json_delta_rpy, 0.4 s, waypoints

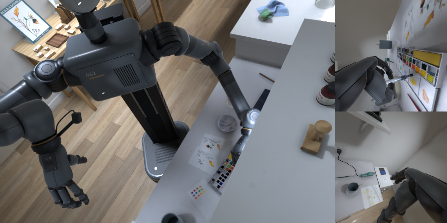R 494 -107 1258, 0 0 -100, 100 0 0, 96, tips 17 -13 122, 29 106 123, 6 107 125, -18 107 121. L 435 421 810, 74 13 -66, -30 94 -15, 1, tips 18 -33 108, 25 -57 109, 6 -44 69, -13 -41 62. Base. Camera 710 230 1796, -56 -9 -82, 17 96 -22

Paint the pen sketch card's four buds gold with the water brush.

{"right": {"position": {"x": -0.4, "y": -0.2, "z": 0.1}}, "left": {"position": {"x": 2.4, "y": 0.9, "z": -8.7}, "grip": 0.00, "thumb": {"thumb_x": 1.3, "thumb_y": -2.5, "thumb_z": -1.1}, "index": {"index_x": 0.1, "index_y": 2.0, "index_z": -0.9}, "middle": {"middle_x": 0.0, "middle_y": 0.0, "middle_z": 0.7}, "ring": {"ring_x": 0.1, "ring_y": -0.1, "ring_z": 0.2}}, "base": {"forward": -0.1, "left": 0.1, "turn_left": 0.0}}
